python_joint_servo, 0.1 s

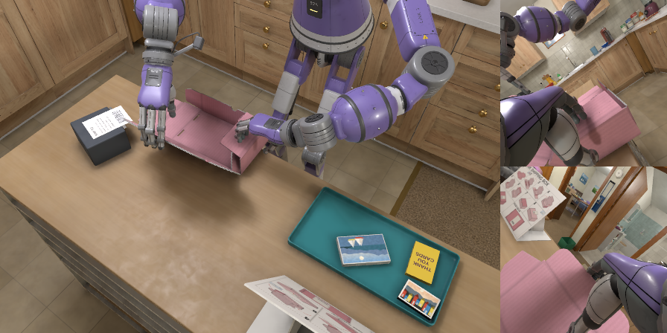R joints 99 23 -72 70 62 -57 20, 673 -36 206, 12 6 -99, 88 45 13, 96, tips 15 -8 124, 20 107 124, 4 102 125, -12 102 122. L joints 79 45 -74 80 128 -55 -79, 498 94 78, 1 -36 -93, -3 93 -36, 55, tips 15 -12 124, 21 -81 126, 4 -82 125, -12 -81 121. Torso joints 481. Base. Camera 1086 476 864, -51 -35 -79, -56 83 0
right.servo_j([1.727, 0.396, -1.257, 1.216, 1.076, -0.990, 0.352])
right.gripper.move(0.096)
right.move_thumb(0.015, -0.008, 0.124)
right.move_index(0.020, 0.107, 0.124)
right.move_middle(0.004, 0.102, 0.125)
right.move_ring(-0.012, 0.102, 0.122)
left.servo_j([1.385, 0.792, -1.291, 1.402, 2.233, -0.963, -1.373])
left.gripper.move(0.055)
left.move_thumb(0.015, -0.012, 0.124)
left.move_index(0.021, -0.081, 0.126)
left.move_middle(0.004, -0.082, 0.125)
left.move_ring(-0.012, -0.081, 0.121)
torso.move(0.481)
base.move(0.000, 0.000, 0.000)

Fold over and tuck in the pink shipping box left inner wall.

right.servo_j([1.763, 0.483, -1.272, 1.387, 1.153, -1.080, 0.369])
right.gripper.move(0.095)
right.move_index(0.021, 0.102, 0.126)
right.move_middle(0.004, 0.103, 0.126)
left.servo_j([1.386, 0.789, -1.295, 1.397, 2.229, -0.965, -1.372])
left.move_index(0.020, -0.081, 0.126)
left.move_middle(0.004, -0.083, 0.126)
left.move_ring(-0.012, -0.082, 0.122)
